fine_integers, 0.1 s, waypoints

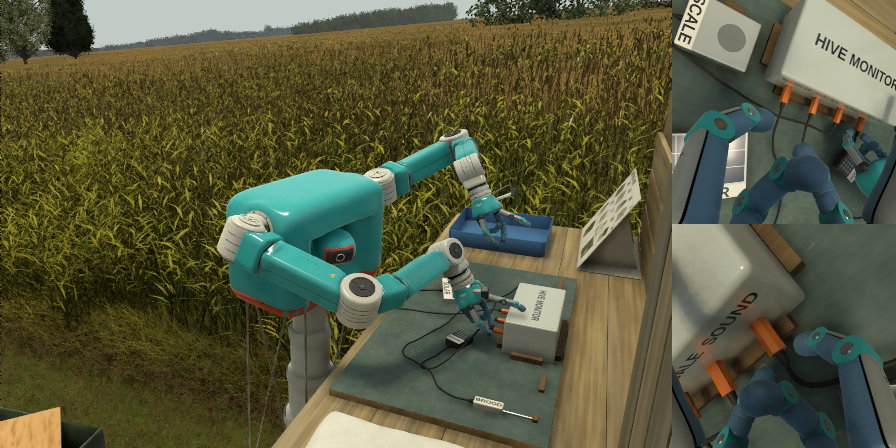R 507 104 64, 55 14 -83, -80 -22 -56, 66, tips 0 -97 106, 19 0 124, 0 -17 79, -19 0 123. L 426 308 214, 51 -5 -86, 85 -8 52, 67, tips 0 98 106, 18 0 123, 0 17 79, -19 0 123. Base. Camera 1024 -1123 783, -60 73 -33, 77 63 0
50740,10425,6361,-20828,15942,-4966,6613,0,-9670,10623,1869,0,12361,0,-1717,7901,-1876,0,12333,42576,30849,21414,19944,18080,5006,6735,0,9797,10559,1846,0,12312,0,1722,7936,-1851,0,12337,0,0,0

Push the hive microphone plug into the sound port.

49522,10109,9076,-20828,15944,-4966,6543,0,-9793,10499,1939,0,12360,0,-1706,7900,-1854,0,12337,42568,30847,21420,19893,18134,5042,6767,0,9813,10544,1959,0,12271,0,1710,7937,-1911,0,12381,38,4,-2
